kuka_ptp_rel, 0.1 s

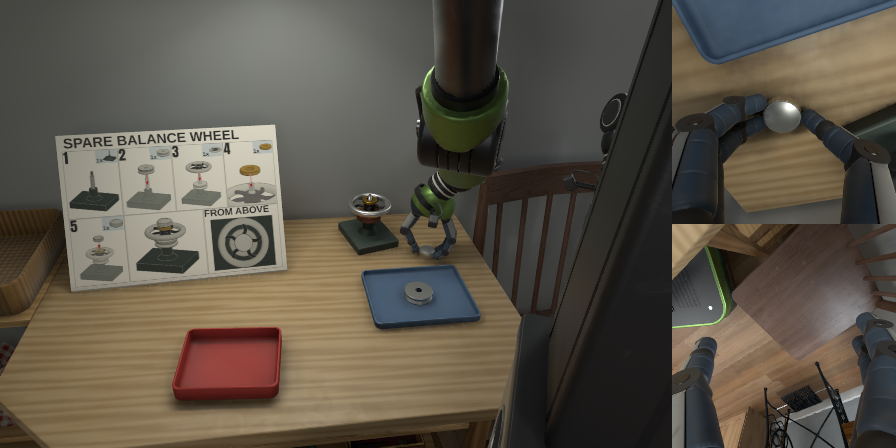R joints -20 38 40 14 -116 22, 566 -21 119, 0 0 -100, 100 0 0, 126, tips 0 -75 146, 12 74 147, -12 74 147. L joints 0 27 41 -41 -78 -70, 580 290 18, 0 0 -100, -13 99 0, 32, tips 0 25 145, 12 -24 146, -12 -24 147. Torso joints 721. Base. Camera -331 151 640, 79 31 -53, 37 -93 2

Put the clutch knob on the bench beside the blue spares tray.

L: GRIP(42.5)
L: SET_thumb({thumb_x 0.0, thumb_y 5.8, thumb_z 0.0})
L: SET_index({index_x 0.0, index_y -3.7, index_z 0.0})
L: SET_middle({middle_x 0.0, middle_y -3.7, middle_z 0.0})
